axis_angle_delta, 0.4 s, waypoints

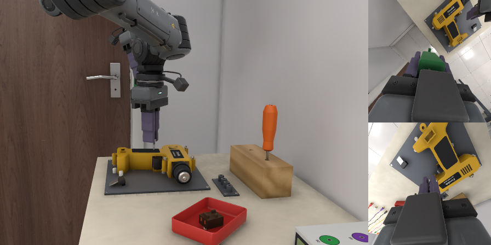R 196 -60 100, 0 0 -100, 54 84 0, 8. L 197 172 240, 20 -26 -95, -76 -65 1, 46. Base. Camera 126 -878 297, 18 96 -19, 98 -18 2

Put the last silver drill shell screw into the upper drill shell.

right position: -7.5 5.0 -0.3; rotation: 0.00 0.01 1.00 25.7; gripper: 0.0
left position: 0.0 0.0 0.1; rotation: -0.48 -0.64 -0.61 0.2; gripper: 3.7
base: 0.0 0.0 0.0
